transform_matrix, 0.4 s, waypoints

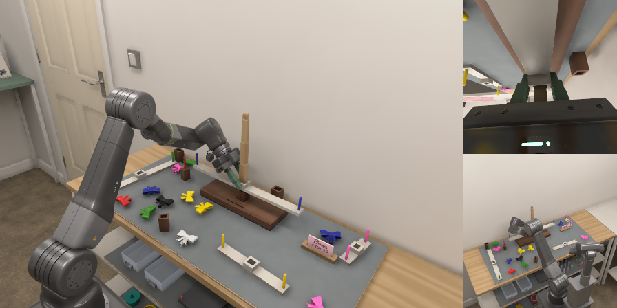R 664 -99 102, 0 -69 -72, 100 1 -1, 34. Base. Camera -161 -703 773, 69 55 -48, 63 -78 2
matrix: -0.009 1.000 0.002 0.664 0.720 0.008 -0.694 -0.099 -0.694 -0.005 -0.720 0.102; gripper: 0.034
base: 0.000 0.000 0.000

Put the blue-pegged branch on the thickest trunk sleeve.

matrix: 0.000 1.000 -0.002 0.664 0.716 -0.002 -0.698 -0.099 -0.698 -0.001 -0.716 0.095; gripper: 0.044
